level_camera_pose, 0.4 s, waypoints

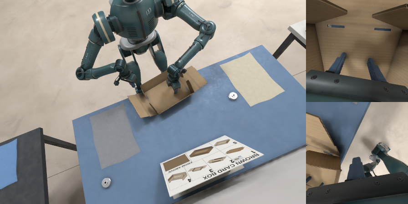R -245 944 571, 17 98 -9, -87 19 46, 0. L 32 981 552, -1 100 0, 37 0 -93, 59. Base. Camera 1776, -10 90 42, 99 11 0
R439736393517598491413519546000 L508745388499600500537500407059 B500500500

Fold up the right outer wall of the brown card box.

R439735392516598492414518548040 L508742388499600500536500407019
